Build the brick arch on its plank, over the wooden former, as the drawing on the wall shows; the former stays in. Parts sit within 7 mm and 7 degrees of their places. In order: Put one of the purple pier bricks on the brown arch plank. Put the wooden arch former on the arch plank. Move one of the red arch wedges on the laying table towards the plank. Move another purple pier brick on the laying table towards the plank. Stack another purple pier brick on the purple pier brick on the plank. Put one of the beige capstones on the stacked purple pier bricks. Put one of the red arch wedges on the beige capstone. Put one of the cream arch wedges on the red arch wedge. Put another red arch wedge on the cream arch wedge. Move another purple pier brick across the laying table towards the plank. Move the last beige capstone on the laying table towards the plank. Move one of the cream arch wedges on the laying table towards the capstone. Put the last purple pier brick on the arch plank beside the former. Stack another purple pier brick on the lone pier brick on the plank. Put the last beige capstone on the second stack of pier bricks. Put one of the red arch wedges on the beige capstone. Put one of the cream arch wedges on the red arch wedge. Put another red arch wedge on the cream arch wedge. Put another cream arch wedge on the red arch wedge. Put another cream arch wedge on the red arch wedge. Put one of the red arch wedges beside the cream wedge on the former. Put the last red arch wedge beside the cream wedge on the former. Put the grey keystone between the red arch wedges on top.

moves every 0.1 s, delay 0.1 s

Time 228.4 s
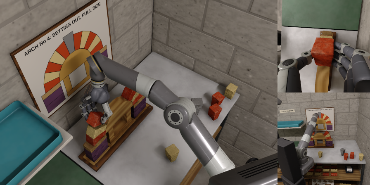C550 R449767435491594468419511557047t500464675i530534678m500534678r470534678e537712401

R502508501
R502512502
R502511502
R501508502
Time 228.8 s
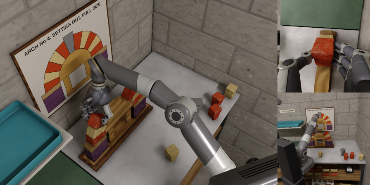C550 R449772435491594468419511557047t500464675i530534678m500534678r470534678e538713403

R501504501
R501503500t500510498i500494499m500494499r500494499
R501502500t500501500i500499500m500499500r500499500
Rt500499500i500502500m500502500r500502500
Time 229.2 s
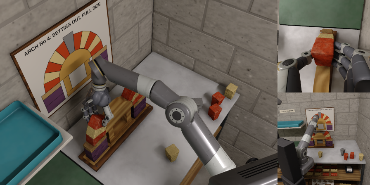C550 R450774436491594468419511557049t500462676i530535678m500535678r470535678e539713403

Rt500498500i500503500m500503500r500503500
Rt500497500i500504500m500504500r500504500
Rt500492500i500507500m500507500r500508500
hold
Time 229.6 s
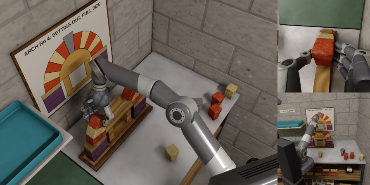C550 R450774436490594468419511557060t500458676i530541678m500541678r470541678e539713403

hold
Ri500502500m500502500
R501500501
hold
R501500500
